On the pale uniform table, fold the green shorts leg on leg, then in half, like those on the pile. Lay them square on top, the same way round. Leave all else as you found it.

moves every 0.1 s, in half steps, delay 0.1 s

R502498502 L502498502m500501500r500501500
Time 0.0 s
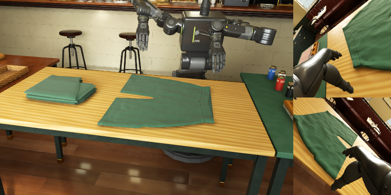C525 R503590630500600500499500400096t515488623i521606624m504606625r487607622l472604602e485526729 L596606586500600500500500600096t515512623i521394624m504394625r487393622l472396602e675568617

R509496489t500506501i500494501m500494500r500494500l500496502 L508494497t500494501i500506501m500506500r500506500l500504502
R518492471t500511501i500489501m500488500r500488500l500491504 L514488488t500489501i500511501m500512500r500512500l500509504
R526490454t500511501i500488501m500488500r500488500 L523482479t500488501i500512501m500512500r500512500
R530490441t500512500i500488500m500488500r500488500 L528478472t500487500i500512500m500512500r500512500l500504502
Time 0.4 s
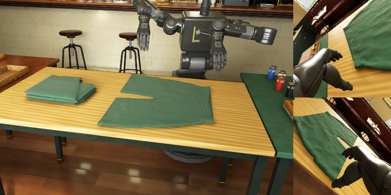C525 R506589625500600500499500400082t515498624i521595626m504596625r488596622l472597606e483524722 L599604584500600500500500600082t515502624i521405626m504405625r488404622l472403606e677567617

R533488433t500512500i500489500m500488500r500488500l501495503 L530476470t500488500i500511500m500512500r500512500l501506503
R537486430t500512500i500489500m500488500r500488500l501490503e502472415 L532474469t500488500i500511500m500512500r500512500l501510503
R540486426t500504500i500499500m500499500r500494500l501490503 L536472467t500495500i500501500m500501500r500505500l500510502
R544484421t501514499i500494499m500497499r500495500l500491501 L537468465t500486499i500506500m500503500r500504500l500509501
